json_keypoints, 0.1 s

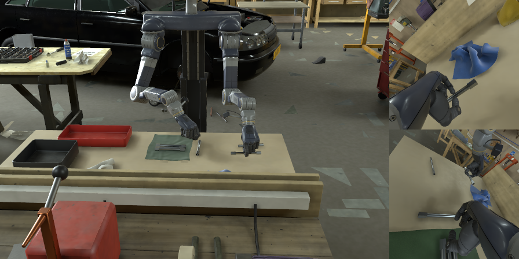R 445 12 875, 0 0 -100, 54 84 0, 14, tips 17 26 106, 17 68 107, 6 43 74, -10 40 66, -21 39 60. L 605 282 881, 0 0 -100, -100 -10 0, 3, tips 18 -33 106, 18 -58 108, 6 -45 63, -10 -43 56, -22 -42 51. Base. Camera 2168 138 1744, -90 -5 -43, -5 100 -1
{"right": {"points": [445.8, 12.4, 994.6, 436.1, -2.4, 874.6, 454.6, 26.7, 874.5], "thumb": [17.2, 26.0, 106.2], "index": [17.3, 67.6, 107.4], "middle": [6.3, 43.4, 74.1], "ring": [-9.8, 40.1, 66.1], "little": [-21.2, 39.2, 59.8]}, "left": {"points": [605.6, 282.3, 1000.6, 593.8, 281.4, 880.6, 616.4, 283.6, 880.5], "thumb": [18.3, -33.5, 106.4], "index": [18.4, -57.8, 107.8], "middle": [6.4, -44.6, 63.1], "ring": [-10.0, -43.2, 56.1], "little": [-21.9, -41.7, 51.3]}, "base": [0.0, 0.0, 0.000]}

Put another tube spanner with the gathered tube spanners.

{"right": {"points": [445.1, 25.5, 993.0, 437.8, 9.2, 873.1, 451.6, 41.1, 872.9], "thumb": [17.7, 26.0, 106.2], "index": [17.1, 67.2, 107.6], "middle": [6.3, 43.4, 74.3], "ring": [-9.9, 40.1, 66.2], "little": [-20.6, 39.2, 59.4]}, "left": {"points": [605.5, 282.4, 1000.9, 595.0, 281.6, 880.9, 614.9, 283.5, 880.8], "thumb": [18.1, -38.7, 103.7], "index": [19.5, -51.6, 104.7], "middle": [6.4, -44.6, 63.0], "ring": [-10.2, -42.7, 55.6], "little": [-21.4, -41.2, 51.7]}, "base": [0.0, 0.2, 0.000]}
